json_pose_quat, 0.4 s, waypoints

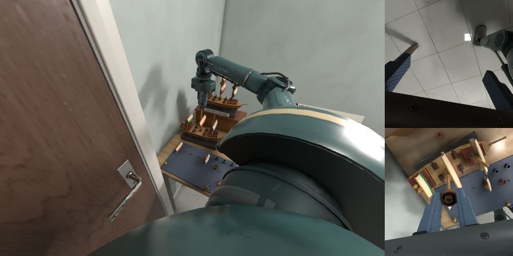R 432 -540 280, 0 0 -100, -100 -4 0, 22. L 76 426 76, -1 1 -100, -1 -100 -1, 110. Base. Head -49 41. Camera 85 -63 622, 49 -57 -66, -75 -66 0
{"right": {"position": [0.432, -0.540, 0.280], "rotation": [0.001, 0.721, -0.693, 0.000], "gripper": 0.022}, "left": {"position": [0.076, 0.426, 0.076], "rotation": [0.007, -1.000, 0.004, 0.005], "gripper": 0.110}, "base": [0.000, 0.000, 0.000], "head": [-0.854, 0.722]}

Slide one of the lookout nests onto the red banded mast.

{"right": {"position": [0.432, -0.540, 0.269], "gripper": 0.018}}
